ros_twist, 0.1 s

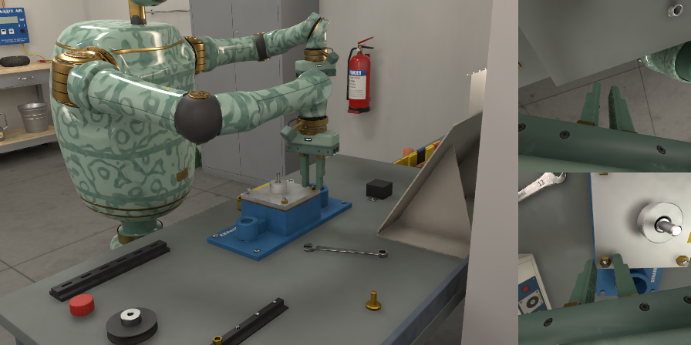R 514 -47 102, -1 1 -100, -99 15 1, 23. L 419 361 212, 0 0 -100, -80 -59 0, 13. Base. Camera 799 -1126 491, -34 89 -31, 94 35 -4

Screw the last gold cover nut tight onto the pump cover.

right_twist: {linear: {x: -0.002, y: -0.060, z: 0.075}, angular: {x: -0.03, y: -0.03, z: 0.30}}
right_gripper: {position: 0.027}
left_twist: {linear: {x: 0.000, y: 0.000, z: 0.000}, angular: {x: 0.00, y: 0.00, z: 0.00}}
left_gripper: {position: 0.013}
cmd_vel: {linear: {x: 0.000, y: 0.000}, angular: {z: 0.00}}
